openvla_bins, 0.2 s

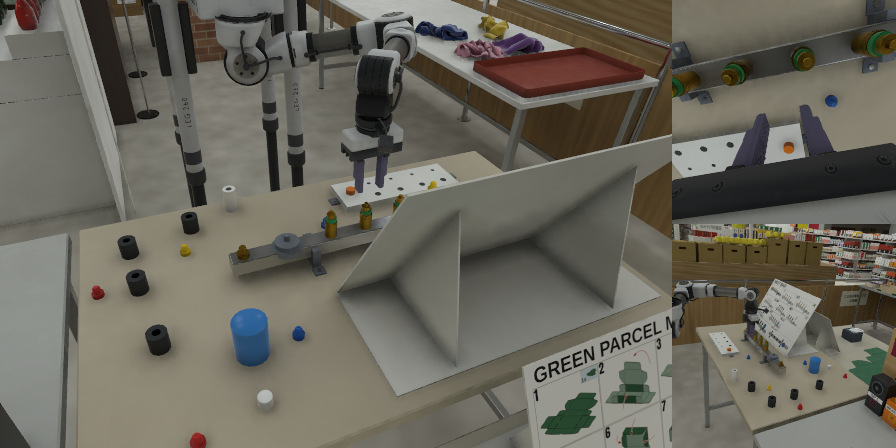R 68 -83 980, -1 80 60, -91 24 -34, 37. Base. Camera 1482, 2 -80 -60

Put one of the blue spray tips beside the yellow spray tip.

93 139 139 128 132 130 85 128 128 128
